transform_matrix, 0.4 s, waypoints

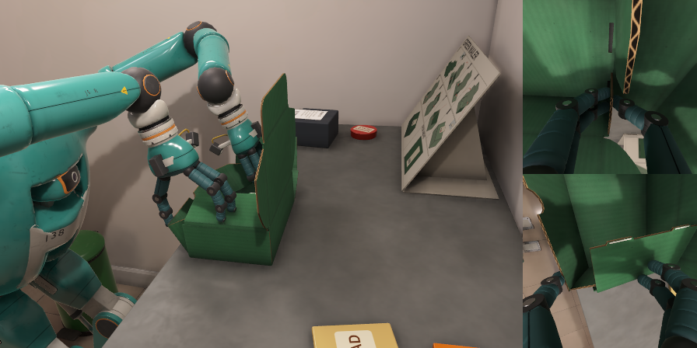R 524 -88 935, 32 0 -95, 95 -7 32, 107, tips 0 -71 144, 12 60 143, -12 48 146. L 593 121 897, 42 2 -91, -4 100 0, 0, tips 0 9 144, 12 -6 146, -12 -6 146. Base. Camera 829 -660 1321, -28 85 -44, 96 28 -7
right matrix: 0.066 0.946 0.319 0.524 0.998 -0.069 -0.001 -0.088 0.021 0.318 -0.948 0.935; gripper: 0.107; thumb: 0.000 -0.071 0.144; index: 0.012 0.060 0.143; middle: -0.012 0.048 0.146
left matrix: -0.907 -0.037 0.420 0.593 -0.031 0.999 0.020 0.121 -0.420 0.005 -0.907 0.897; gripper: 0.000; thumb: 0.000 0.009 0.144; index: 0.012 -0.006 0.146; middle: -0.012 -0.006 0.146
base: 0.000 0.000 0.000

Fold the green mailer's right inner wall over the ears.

right matrix: 0.075 0.978 0.195 0.533 0.993 -0.057 -0.099 -0.087 -0.086 0.201 -0.976 0.919; gripper: 0.091; thumb: 0.000 -0.061 0.146; index: 0.012 0.052 0.147; middle: -0.012 0.045 0.147
left matrix: -0.913 -0.037 0.407 0.596 -0.030 0.999 0.023 0.121 -0.408 0.008 -0.913 0.895; thumb: 0.000 -0.002 0.140; index: 0.012 0.009 0.138; middle: -0.012 0.003 0.142
